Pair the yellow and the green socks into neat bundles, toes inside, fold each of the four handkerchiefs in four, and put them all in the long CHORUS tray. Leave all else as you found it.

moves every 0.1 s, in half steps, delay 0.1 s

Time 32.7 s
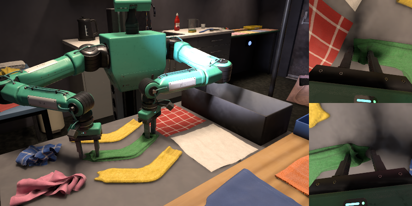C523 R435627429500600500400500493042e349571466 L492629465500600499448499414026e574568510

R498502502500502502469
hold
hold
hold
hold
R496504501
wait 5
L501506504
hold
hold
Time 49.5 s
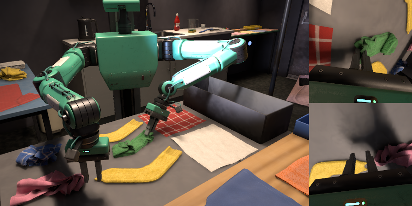C523 R452611380500600500400500490026e399564457 L489626462459583462440444443005e591546517

R505500503 L502500502
R500498502
hold
hold
hold
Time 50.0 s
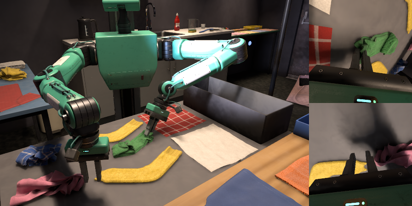C523 R452612380500600499400500490026e399564457 L489627462459583462439444443005e591546517

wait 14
L498490500502500498500
L498480500503500495500
L493470497505500495500
L490466492507500493500
L488462488508502490500
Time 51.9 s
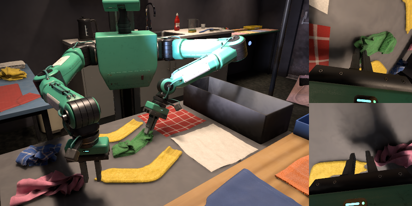C523 R452612380500600499400500490026e399564457 L489623462461585464438447442005e590543516

L485464486508502490500e466462478
L483466485508504490500e466466478
L483470483508504490500e463472476
L481474483508504490500
L478476480508504490500
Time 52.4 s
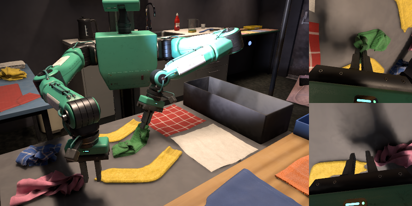C523 R452612380500600499400500490026e399564457 L485615457468590471433457440005e582534511

L476480478508504490500
L475484476508504490500
L473490476510504488500
L471496477510504488500
L471500477508506488500
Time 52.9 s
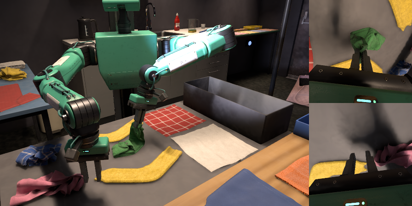C523 R452612380500600499400500490026e399564457 L479611451476595480427468439005e571530504

L473502476508506488500
L471502477508504488500
L470502477508504488500e440502472
L472502479508506488500
L472502479508506488500
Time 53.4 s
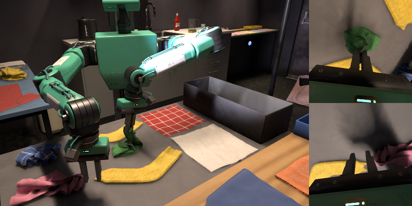C523 R452612380500600499400500490026e399564457 L471612444486598489421483441005e553531496

L472508479508504490500
L472512481506502491500
L475516482506502491500
L475520482506504491500
L477524484506504491500
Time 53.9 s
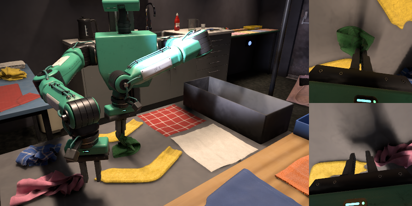C523 R452612380500600499400500490026e399564457 L464614439494600496419493442005e542534491

L479526485506504491500
L482524489505502491500
L486522492503500491500
L491520495503500493500
L498514498503500495500
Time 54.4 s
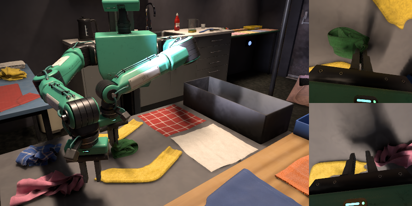C523 R452612380500600499400500490026e399564457 L459621435503600501417503444005e528541488

hold
L500500502
Le496500501
hold
hold
